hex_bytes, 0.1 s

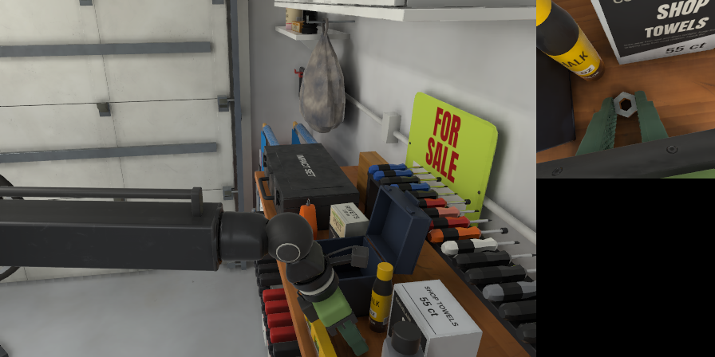R 148 545 540, 47 88 10, 20 0 -98, 25. Camera 565, 0 40 91, 100 1 0

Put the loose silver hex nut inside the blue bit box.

83D7FC791800800800FFF
